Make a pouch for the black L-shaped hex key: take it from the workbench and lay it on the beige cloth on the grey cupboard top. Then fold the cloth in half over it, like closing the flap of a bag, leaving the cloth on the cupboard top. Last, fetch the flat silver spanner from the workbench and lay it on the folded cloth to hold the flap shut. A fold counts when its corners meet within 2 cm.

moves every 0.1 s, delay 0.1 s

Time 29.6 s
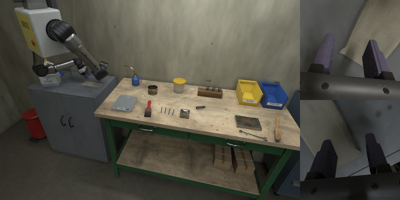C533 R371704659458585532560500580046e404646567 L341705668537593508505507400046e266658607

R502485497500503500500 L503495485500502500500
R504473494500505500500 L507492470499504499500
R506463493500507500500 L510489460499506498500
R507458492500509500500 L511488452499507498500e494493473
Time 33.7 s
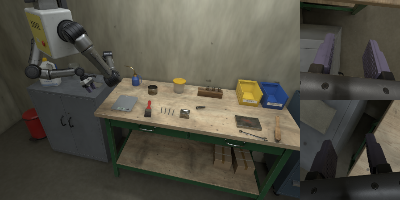C533 R402671640480586547592500539046e434647541 L379695582544589487467502405046e280646567

B524458500
B526456501
B528453501
B529450501
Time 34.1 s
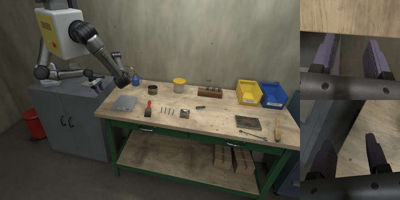C533 R424671635480586547592500540046e459647535 L401695576544589487468502405046e305646560

B530448500
B531446500
B533443500
B534441501
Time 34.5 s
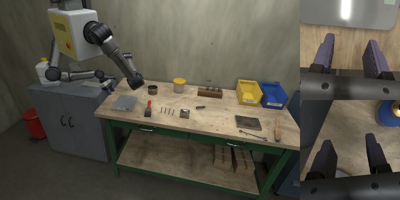C533 R448671629479586547592500540046e484647529 L425695570544589487468502405046e330646554

B535439501
B536438500
B537436500
B538435501
